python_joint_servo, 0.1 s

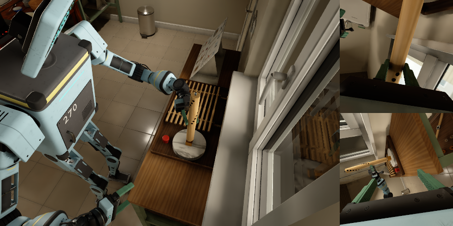R joints 4 41 4 115 -83 60 31, 405 -249 958, 42 83 -37, -17 -33 -93, 110. L joints 44 30 -27 90 106 -43 117, 578 116 1040, 46 -89 -7, 89 46 0, 37. Torso joints 495. Base. Camera 642 -460 1815, -17 60 -78, 96 27 -1
right.servo_j([0.077, 0.714, 0.078, 2.013, -1.449, 1.044, 0.545])
right.gripper.move(0.110)
left.servo_j([0.767, 0.524, -0.478, 1.565, 1.856, -0.744, 2.050])
left.gripper.move(0.037)
torso.move(0.495)
base.move(0.000, 0.000, 0.000)

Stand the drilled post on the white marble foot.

left.servo_j([0.755, 0.513, -0.472, 1.549, 1.865, -0.748, 2.019])
left.gripper.move(0.001)
